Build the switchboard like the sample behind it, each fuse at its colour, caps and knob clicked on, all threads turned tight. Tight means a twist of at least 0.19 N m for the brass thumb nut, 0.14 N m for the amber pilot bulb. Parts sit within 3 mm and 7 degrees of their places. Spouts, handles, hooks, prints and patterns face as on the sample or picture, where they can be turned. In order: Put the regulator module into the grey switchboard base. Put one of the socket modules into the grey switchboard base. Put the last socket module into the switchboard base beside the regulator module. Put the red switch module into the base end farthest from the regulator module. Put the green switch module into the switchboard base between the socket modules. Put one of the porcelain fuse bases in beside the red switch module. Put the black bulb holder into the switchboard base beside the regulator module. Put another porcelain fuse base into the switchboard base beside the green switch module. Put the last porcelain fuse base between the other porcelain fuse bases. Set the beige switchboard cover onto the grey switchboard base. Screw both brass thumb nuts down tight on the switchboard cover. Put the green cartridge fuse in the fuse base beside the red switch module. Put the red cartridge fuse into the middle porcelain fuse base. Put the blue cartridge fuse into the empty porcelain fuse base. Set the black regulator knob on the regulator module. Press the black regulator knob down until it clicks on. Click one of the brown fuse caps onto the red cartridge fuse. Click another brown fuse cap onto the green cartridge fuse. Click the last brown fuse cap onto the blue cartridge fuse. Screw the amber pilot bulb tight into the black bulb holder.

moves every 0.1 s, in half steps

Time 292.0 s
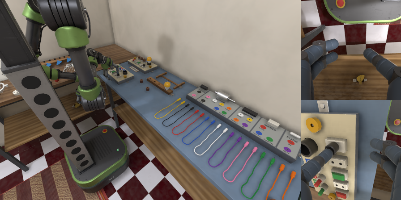C541 R428637484521596521432530433060t500461645i512538647m488538647e426612379 L359698474500600500416500446040t500529645i512472647m488472646e311597442

R499528496
R499532496t500500501
R499536498t500501501
R499538498t500502502
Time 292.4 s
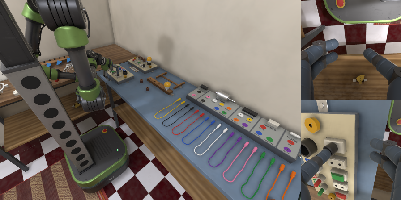C541 R428638484523595523432533434063t500458644i512538647m488538647e427612378 L359698473500600500416500446040t500529645i512472647m488472646e311597442

R502540499t500504502
R501536497
Rt500509502
Rt500509502
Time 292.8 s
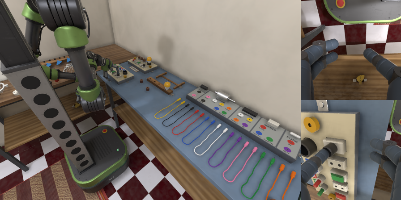C541 R428639484524594525433534435066t500455645i512538647m488538647e427612378 L359698473500600500416500446040t500529645i512472647m488472646e311597442

Rt500511502
Rt500512501
Rt500513501
Rt500513501
R500526496t500514501
R500518494t500515500
